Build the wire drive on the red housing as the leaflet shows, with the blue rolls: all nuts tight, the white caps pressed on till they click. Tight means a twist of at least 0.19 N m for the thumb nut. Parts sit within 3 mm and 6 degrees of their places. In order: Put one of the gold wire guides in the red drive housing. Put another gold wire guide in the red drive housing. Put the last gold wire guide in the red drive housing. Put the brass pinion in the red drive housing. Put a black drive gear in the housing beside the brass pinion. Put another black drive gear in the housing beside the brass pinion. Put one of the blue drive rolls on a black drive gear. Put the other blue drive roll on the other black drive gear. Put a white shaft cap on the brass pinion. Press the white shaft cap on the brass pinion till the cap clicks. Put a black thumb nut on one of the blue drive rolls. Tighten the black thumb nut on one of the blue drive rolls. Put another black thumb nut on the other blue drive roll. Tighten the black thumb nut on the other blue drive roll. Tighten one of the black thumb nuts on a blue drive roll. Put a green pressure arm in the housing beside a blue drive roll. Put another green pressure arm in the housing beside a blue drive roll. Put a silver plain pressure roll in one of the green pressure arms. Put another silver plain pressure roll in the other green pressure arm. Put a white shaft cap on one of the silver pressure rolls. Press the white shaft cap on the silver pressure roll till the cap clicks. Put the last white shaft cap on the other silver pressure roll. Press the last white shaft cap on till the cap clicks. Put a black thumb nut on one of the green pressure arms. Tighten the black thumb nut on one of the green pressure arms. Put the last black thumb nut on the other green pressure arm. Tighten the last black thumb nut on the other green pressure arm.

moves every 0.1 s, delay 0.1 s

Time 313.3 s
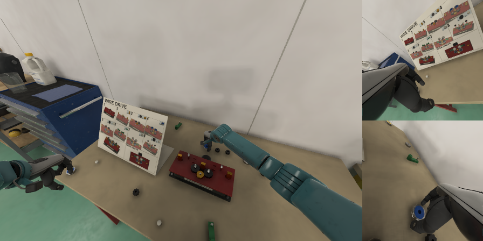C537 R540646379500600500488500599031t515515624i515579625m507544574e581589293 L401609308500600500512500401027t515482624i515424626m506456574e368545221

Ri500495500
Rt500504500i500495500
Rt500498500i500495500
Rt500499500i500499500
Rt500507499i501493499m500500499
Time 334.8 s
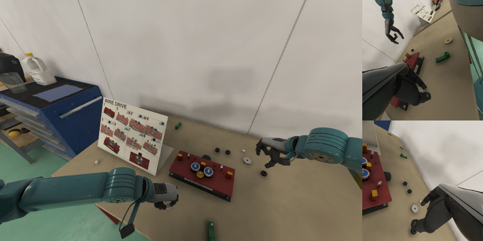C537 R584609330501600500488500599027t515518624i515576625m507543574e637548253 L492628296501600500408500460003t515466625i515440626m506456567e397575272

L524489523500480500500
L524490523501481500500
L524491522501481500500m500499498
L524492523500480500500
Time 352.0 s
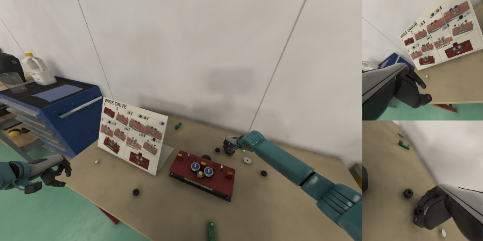C537 R568645368500600500488500599023t515528624i523566625m506566625e604589279 L401609307500600501512501401009t515470624i515436625m506457574e368545220

Rt500499500i501500500m500495500
Rt500505498i500497499m500498499
Rt501516495i499493497m500495497
Rt502524492i498490497m500492496
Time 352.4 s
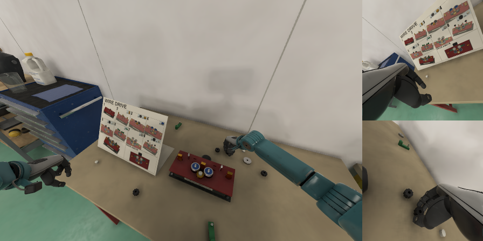C537 R568645368500600500488500599020t515528624i524564625m506563625e604589279 L401609307500600501512501401009t515470624i515436625m506457574e368545220

R500495500t502518495i499492498m500493497
R500485500500499500500m500492497
R497472498500496500500i498490497
R491461494500491500500t501518494
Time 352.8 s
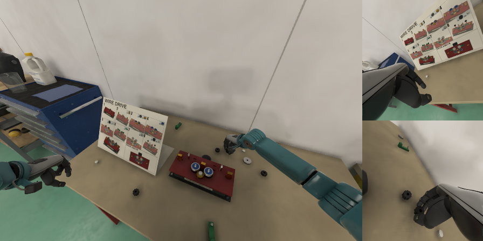C537 R568641368500600500487500599018t516531624i524564625m506564625e605588279 L401609307500600501512501401009t515470624i515436625m506457574e368545220

R483456489500487500500
R474458482500483500500t502521493i498489496m499490496
R468465478499481500500t502523492i498488496m499489496
R465472476499481500500t502524491m500489495
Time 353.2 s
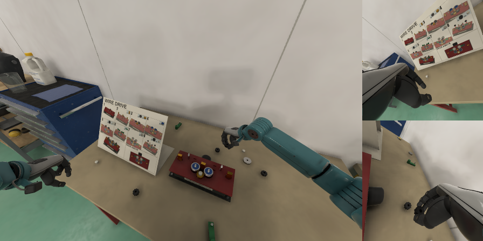C537 R560624362500600501468499595017t515531624i524563625m506563625e610583280 L401609307500600501512501401009t515470624i515436625m506457574e368545220

R463478475499481500500i498488496
R462482474500480500500
R461486474500480501500
R460489473499480501500
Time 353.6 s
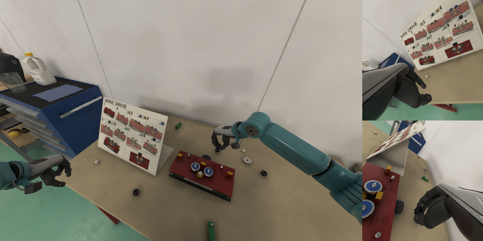C537 R545615351501600501443499582017t515531624i524563625m507563625e610581282 L401609307500600501512501401009t515470624i515436625m506457574e368545220

R458492472499481500500
R456495470499481500500
R458501471500484500500e485505509
R464509475500487500500
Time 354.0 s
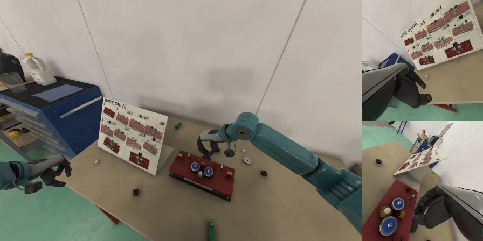C537 R527612339500600500423500563017t515531624i524563625m507563625e605582285 L401609307500600501512501401009t515470624i515436625m506457574e368545220

R475515483500491501500
R488519492
R497516498
R500509500
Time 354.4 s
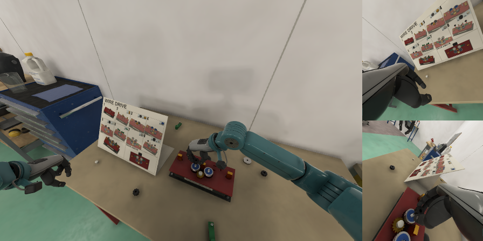C537 R518618333500600501416499555017t515531624i524563625m507563625e600585286 L401609307500600501512501401009t515470624i515436625m506457574e368545220

R501503501500500500500
hold
R500500500
hold
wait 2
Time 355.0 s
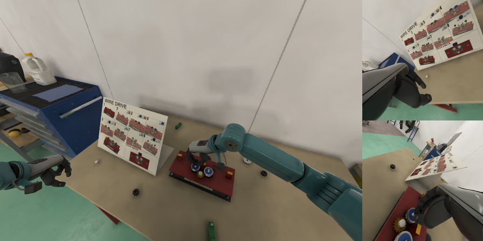C537 R518620333500600501416499555017t515531624i524563625m507563625e600586285 L401609307500600501512501401009t515470624i515436625m506457574e368545220

R500501500499500500500
R500502500499500501500
R500503500
R501505500
R500507500
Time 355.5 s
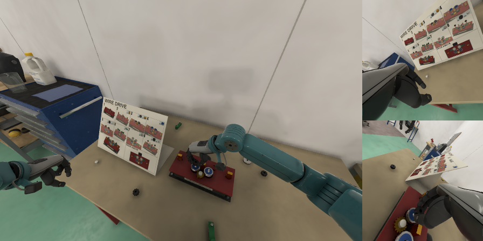C537 R518621333499600500416499555017t515531624i524563625m507563625e600587285 L401609307500600501512501401009t515470624i515436625m506457574e368545220

R500507500
R500504500
hold
hold
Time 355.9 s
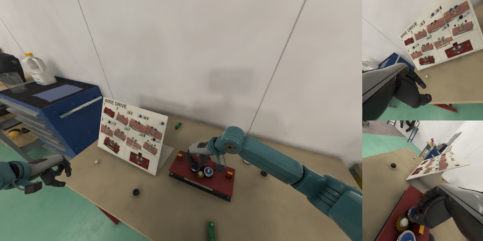C537 R519623333499600500416499555017t515531624i524563625m507563625e600587284 L401609307500600501512501401009t515470624i515436625m506457574e368545220

R500500500499518500500
R500501500499536499500
R500500500500544499500
R500500500500545500500
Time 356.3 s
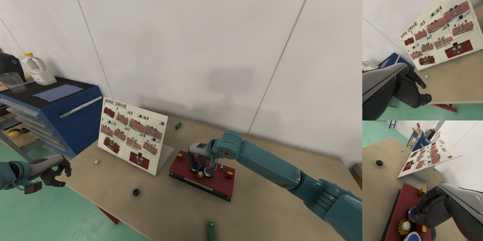C537 R518623333499600499438500578017t515531624i524563625m507564625e598590283 L401609307500600501512501401009t515470624i515436625m506457574e368545220

R500500500500546500500
R500500500500546499500
R500500500499546499500
R501500500499543499500t504523491
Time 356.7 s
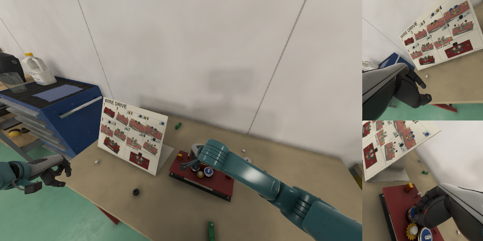C537 R518623333499600500499500600017t515531624i524563625m507564625e585599282 L401609307500600501512501401009t515470624i515436625m506457574e368545220

R501500500500527499500
R501500500500510499500
hold
R501500500500500500500
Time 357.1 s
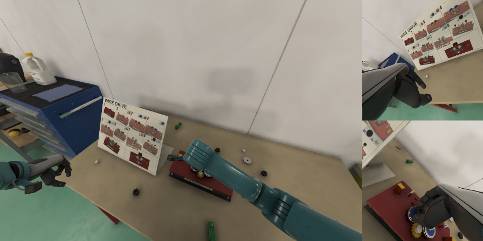C537 R518623333499600499531501595017t516531624i524563625m507563624e574602282 L401609307500600501512501401009t515470624i515436625m506457574e368545220

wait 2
Rt501512496i499494498m499495498
R500499500t499500500i500499500m500499500
Rt500499500i500501500m500501500
Rt500499500i500502500m501502500
R500499500t500499500i500502500m500502500
R500497501t500498500i500503500m500503500
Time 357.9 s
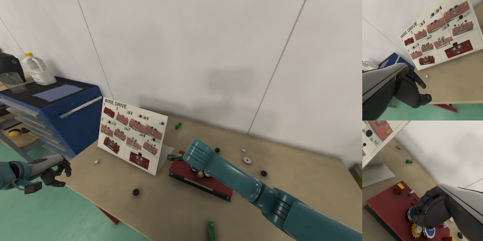C537 R518623333499600499531501595022t516528624i524566625m507565625e573602282 L401609307500600501512501401009t515470624i515436625m506457574e368545220

R499496501500500499500t500491500i500508500m500509500
R498495501500498499500t499484499i500513500m500514500
R499497500500490499500t499482500i500516500m500516501
R500498501500483500500t499488500e518494501
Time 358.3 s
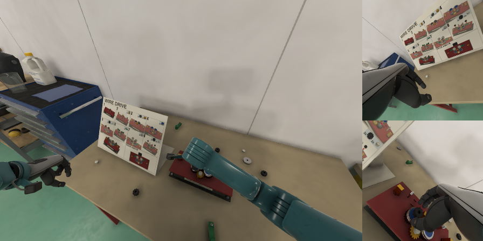C537 R518621334500600500529500596044t516517624i524576625m507576625e573601283 L401609307500600501512501401009t515470624i515436625m506457574e368545220

R501500503500487500500t500495500
R501501506t500499500
R501503507500499500500
R501504508
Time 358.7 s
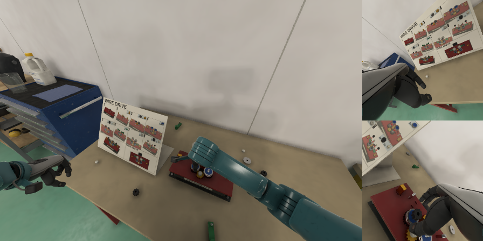C537 R518621335501600500514500599060t515509624i524584625m507584626e577599284 L401609307500600501512501401009t515470624i515436625m506457574e368545220

R501503508
R501501508
R501500505
R500500502
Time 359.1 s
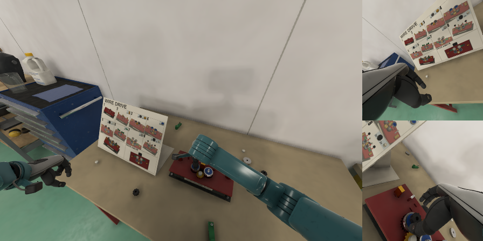C537 R519622338501600500514500599061t515508624i524584625m507584626e577599284 L401609307500600501512501401009t515470624i515436625m506457574e368545220

hold
Rt500502500
Rt500503500
R498500503
R494500508
R492500511t500504501
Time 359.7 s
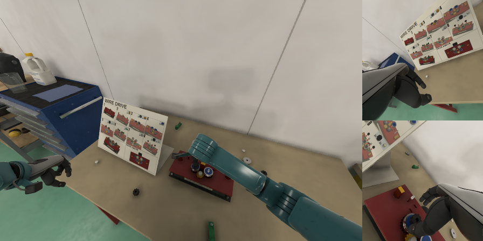C537 R518623339501600500514500599063t514506624i524584625m507584626e577599285 L401609307500600501512501401009t515470624i515436625m506457574e368545221

R494500513t502507501
R498500514t502509501
R504500513t501511500
R509500511t499511500
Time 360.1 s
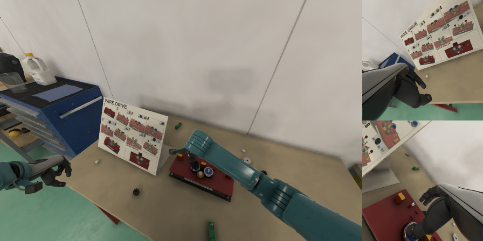C537 R516622344500600499514500599064t518505625i524584625m507584626e574598287 L401609307500600501512501401009t515470624i515436625m506457574e368545220

R513500507t497509500
R514500502t494506500
R514501497t492502499
R512501493500499500500t492497499
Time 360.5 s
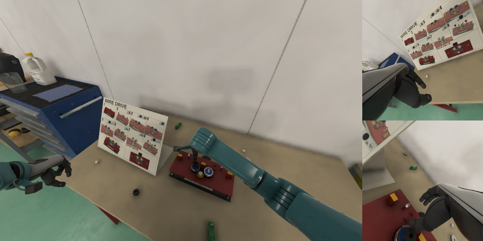C537 R520622346500600500515500599051t518518625i524584625m507584626e576597287 L401609307500600501512501401009t515470624i515436625m506457574e368545220

R508501489t494494500
R502501488t497492500
R496500489t499491500
R492500490t502490500
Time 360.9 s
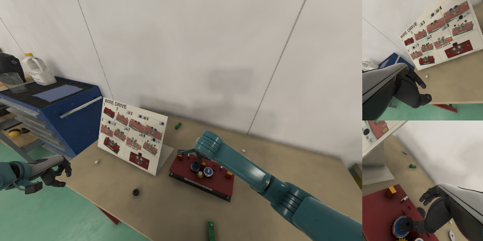C537 R523623342500600500514500599053t510516624i524584625m507584626e580598284 L401609307500600501512501401009t515470624i515436625m506457574e368545220

R488500493t504491500
R486500498t507492501
R485500503t509496501e489498507
R488500507t510500501
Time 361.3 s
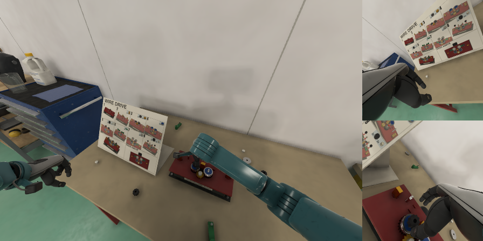C537 R519623340501600500513500599066t509503624i524584625m507584626e578599284 L401609307500600501512501401009t515470624i515436625m506457574e368545221

R492499511t508504501
R498499513t505506500
R503500512t502508500
R508500509t499508500
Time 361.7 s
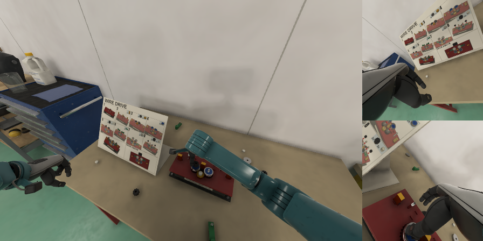C537 R516622344500600500514500599065t520504624i524584625m507584626e574597287 L401609307500600501512501401009t515470624i515436625m506457574e368545220

R511500506t497507500
R513500502t494506500
R515500498
R514500494
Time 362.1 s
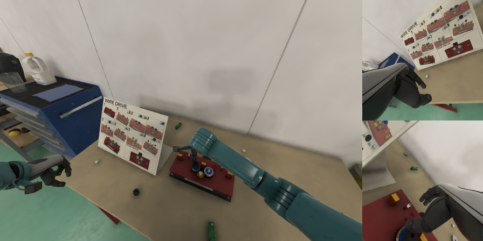C537 R520622346500600500514500599056t526513624i524584625m507584626e577597287 L401609307500600501512501401009t515470624i515436625m506457574e368545220

R510501489t488496500
R503502486t489492500
R497502486t490488501
R492501488t495485501
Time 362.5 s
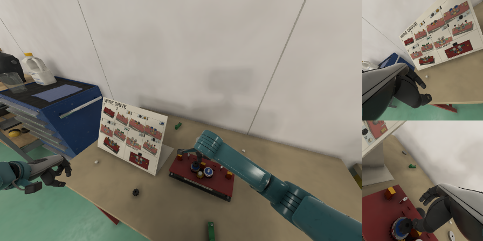C537 R523622343500600500514500599050t511519623i524584625m507584626e580598285 L401609307500600501512501401009t515470624i515436625m506457574e368545220

R488501492t500486500
R486501497t504489500
R486500502t507493500
R488500506t509498501
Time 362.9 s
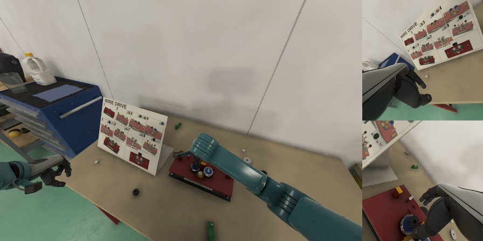C537 R519623340501600500514500599066t506503623i524584625m507584626e578599284 L401609307500600501512501401009t515470624i515436625m506457574e368545220

R492499510t510503501
R497499512t509506501
R502500512t506509501
R507500510t502511500
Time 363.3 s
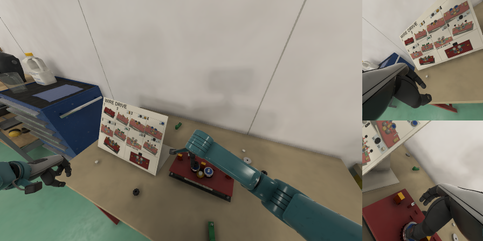C537 R516622344500600500514500599070t518499624i524584625m507584626e574598286 L401609307500600501512501401009t515470624i515436625m506457574e368545220

R512500507t499512500
R514500503t496512500e513497499
R515500498t493509500
R514501494t488506500
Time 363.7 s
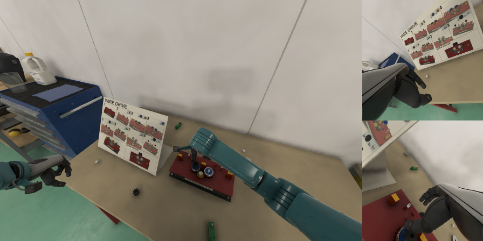C537 R520622346500600500514500599058t527512624i524584625m507584626e577597287 L401609307500600501512501401009t515470624i515436625m506457574e368545220

R510501489t486500500
R504501487t488495500
R497501486t491490501
R492501489t495488501
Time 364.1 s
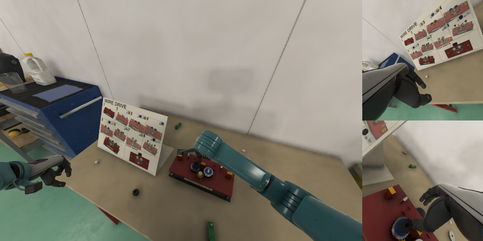C537 R523622343500600500514500599048t512521623i524584625m507584626e580598285 L401609307500600501512501401009t515470624i515436625m506457574e368545220

R488501492t500486501
R489501495t504487500
R492501497t508490500
Rt510495500
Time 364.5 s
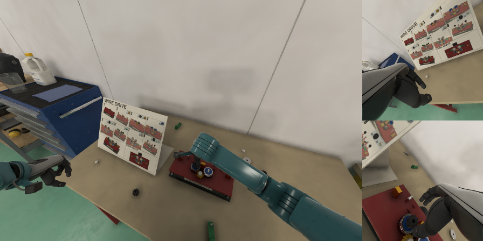C537 R520622340501600500514500599063t506506623i524584625m507584626e578599285 L401609307500600501512501401009t515470624i515436625m506457574e368545220

Rt510499501
Rt507502501
R499500501t506504501
R495500503t504505501
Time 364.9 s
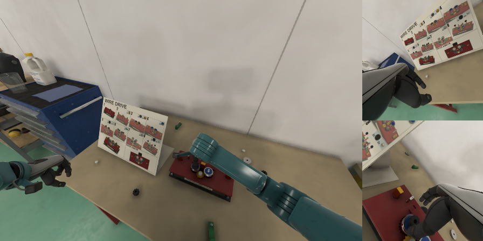C537 R519623340500600500514500599067t516502624i524584625m507584626e578599284 L401609307500600501512501401009t515470624i515436625m506457574e368545220

R492500506t502506500
R492500509t501507500
R496500511t500508500
R501500511t498507500
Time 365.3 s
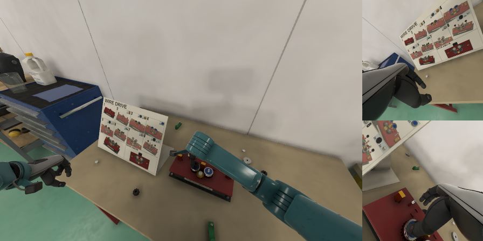C537 R516623342500600500514500599064t519505624i524584625m507584626e575598286 L401609307500600501512501401009t515470624i515436625m506457574e368545220

R506500510t497507500
R510500508t496506500
R513500505t494505500
R515500500t491504500
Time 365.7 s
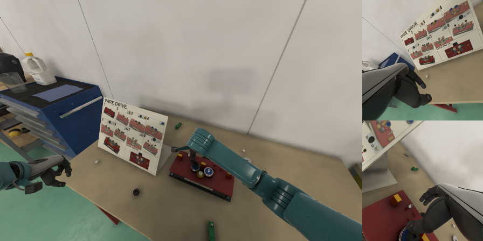C537 R518622346500600500514500599058t523511625i524584625m507584626e575597287 L401609307500600501512501401009t515470624i515436625m506457574e368545220

R515501495t489500500
R510501490t490496499
R504501487t494493499
R499500487t496491500
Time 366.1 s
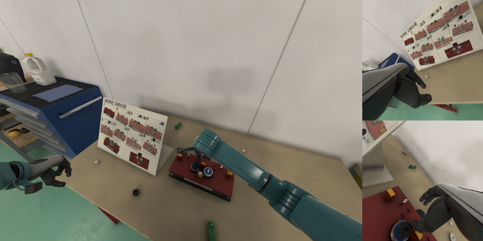C537 R522622344500600500514500599052t512518624i524584625m507584626e579598285 L401609307500600501512501401009t515470624i515436625m506457574e368545220

R495500488t500491500
R491501492t503492500e496500501
R488501495t505493500e493500503
Rt507495501
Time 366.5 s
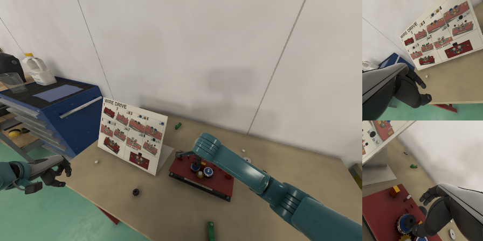C537 R521622340501600500514500599061t507509623i524584625m507584626e579599284 L400609307500600501512501401009t515470624i515436625m506457574e368545220

R495500499t509498501
Rt509501501
Rt507504501
Rt505506501
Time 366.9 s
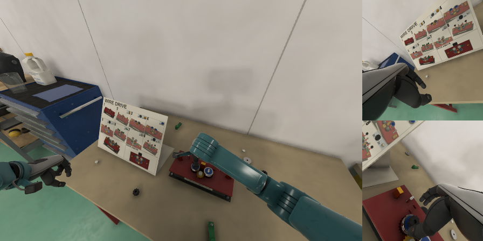C537 R519622340500600500514500599066t515503624i524584625m507584626e578598285 L401609307500600501512501401009t515470624i515436625m506457574e368545220

R497501502t504507501
R493501504t503507500
R491500508t503508500
R493500511t502509500
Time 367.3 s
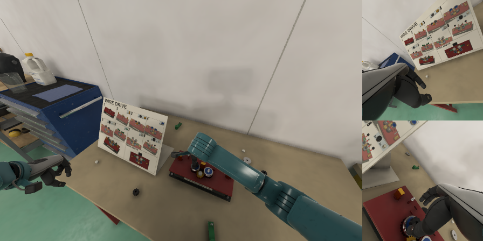C537 R517622341500600499514500599065t517504624i524584625m507584626e577598285 L401609307500600501512501401009t515470624i515436625m506457574e368545221

R498500512t500509500
R504500512t498509500
R508500510t497506500
R512500506t495503500
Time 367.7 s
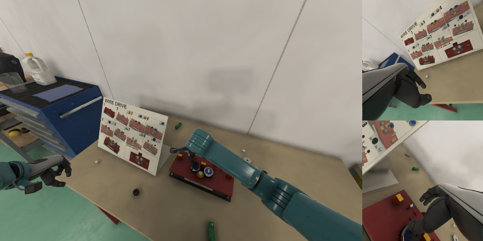C537 R517622345500600500514500599056t520513624i524584625m507584626e574597287 L401609307500600501512501401009t515470624i515436625m506457574e368545220

R513500501t494500500
R514500497t492498500
R511501493t494495500
R506501489t495493500
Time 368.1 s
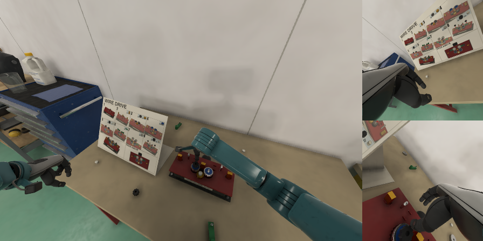C537 R522622346500600500514500599051t517518624i524584625m507584626e578597286 L401609307500600501512501401009t515470624i515436625m506457574e368545220

R502501487t496490500
R497500487t499489500
R492500490t501489500
R488501493t503490500
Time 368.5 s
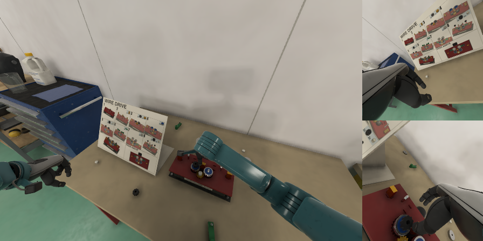C537 R522622341501600500514500599056t510513624i524584625m507584626e580598284 L401609307500600501512501401009t515470624i515436625m506457574e368545220

R486501497t506492500
R486501502t508496500
R488500507t509500501
R492500510t508503501
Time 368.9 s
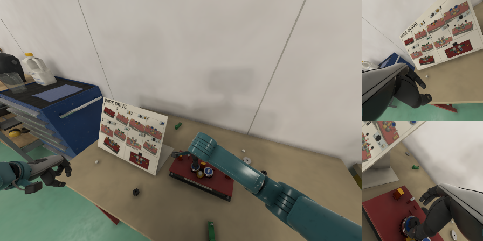C537 R517622341500600499513500599067t512502624i524584625m507584626e576599285 L401609307500600501512501401009t515470624i515436625m506457574e368545220

R496500510t506506501
Rt503508500
Rt500508500
Rt498506500
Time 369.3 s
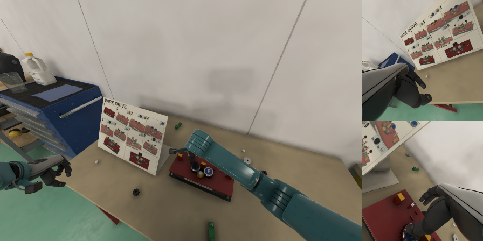C537 R516622343500600500514500599063t520506624i524584625m507584626e574598286 L401609307500600501512501401009t515470624i515436625m506457574e368545220

Rt497505500
Rt496504500
Rt496504500
R498500500t496507500i500494500m500494500
R494499500t497511500i500489500m500488500e496497504
R493496500t497512500i500488500m500488500
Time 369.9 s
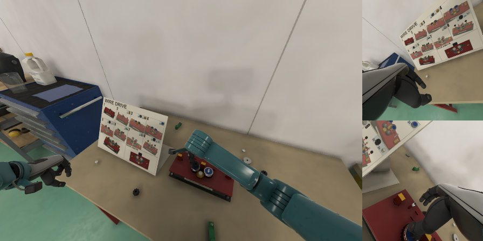C537 R515622343500600500514500599055t517511625i524581625m507581626e573598286 L401609307500600501512501401009t515470624i515436625m506457574e368545220

R495493500t499509500i500495500m500494500
R500493494t500503500i500496500m500497500
R506496485t500498500i500499500
R510499479t500503499i499496500m500496499
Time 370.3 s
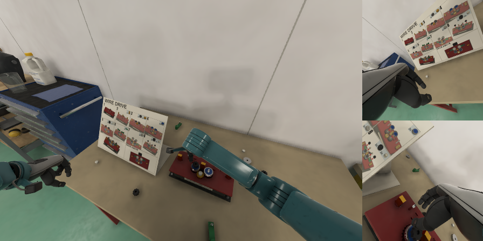C537 R514620342500600500514500599036t515521625i524572625m507572626e572597288 L401609307500600501512501401009t515470624i515436625m506457574e368545220

R511500477t500502500i500499500m500500499
R508500482500489500500m500501500
R504500491500470500500i500501500
R501500498499455500500
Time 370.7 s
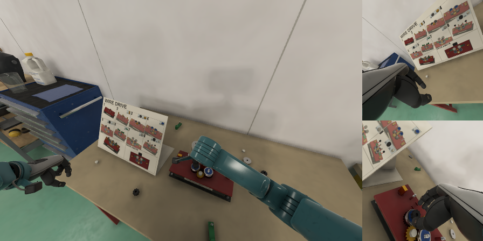C537 R518620334500600500502500600033t515522624i524571625m507571625e579599284 L401609307500600501512501401009t515470624i515436625m506457574e368545220

R501500500499449500500e543478501
R500499501500448501500
R500500501500448501500
R500499501499448501500
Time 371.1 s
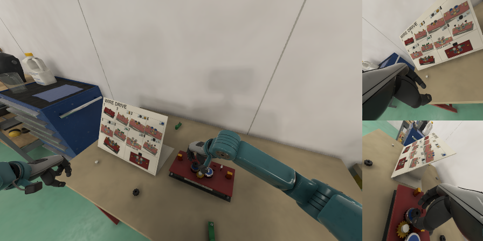C537 R518620333501600500436501577034t515522625i524571625m507572626e595592284 L401609307500600501512501401009t515470624i515436625m506457574e368545220

R500499501499448501500
R500503502500460502500
R500511502500479502500
R500513500
